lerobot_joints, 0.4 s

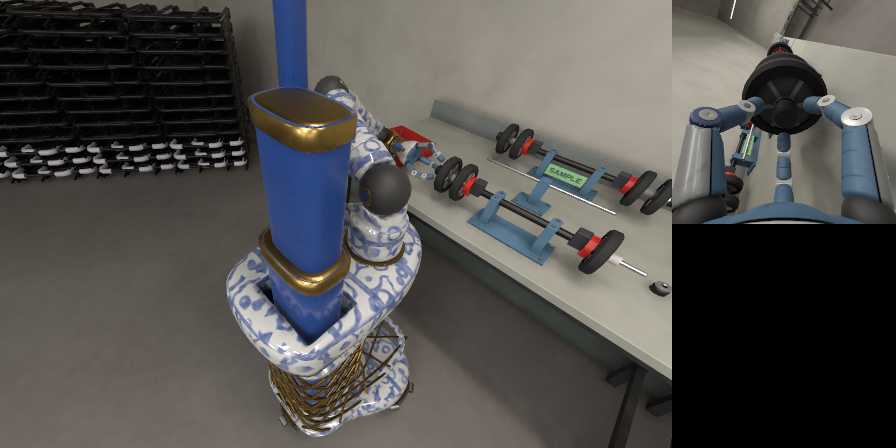R joints -74 70 -50 96 -22 85 -50, 428 58 888, -4 -100 -5, 1 5 -100, 51, tips 0 -34 146, 29 17 146, -29 17 146. Torso joints 442. Base. Camera -374 -279 1357, 53 51 -68, 73 -69 5
{"j1.pos": -74.0, "j2.pos": 69.8, "j3.pos": -50.0, "j4.pos": 95.7, "j5.pos": -22.0, "j6.pos": 84.7, "j7.pos": -50.2, "grip.pos": 36, "thumb_x.pos": 0.0, "thumb_y.pos": -33.9, "thumb_z.pos": 146.0, "index_x.pos": 29.4, "index_y.pos": 16.8, "index_z.pos": 146.4, "middle_x.pos": -29.1, "middle_y.pos": 16.6, "middle_z.pos": 146.5, "t1.pos": 441.7, "forward.pos": 0.0, "left.pos": 0.0, "turn_left.pos": 0.0}

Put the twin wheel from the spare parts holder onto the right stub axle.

{"j1.pos": -74.1, "j2.pos": 68.2, "j3.pos": -50.2, "j4.pos": 90.8, "j5.pos": -20.9, "j6.pos": 87.4, "j7.pos": -53.8, "grip.pos": 49, "thumb_x.pos": 0.0, "thumb_y.pos": -45.7, "thumb_z.pos": 146.0, "index_x.pos": 39.6, "index_y.pos": 22.9, "index_z.pos": 146.4, "middle_x.pos": -39.8, "middle_y.pos": 22.8, "middle_z.pos": 146.5, "t1.pos": 441.8, "forward.pos": 0.0, "left.pos": 0.0, "turn_left.pos": 0.0}
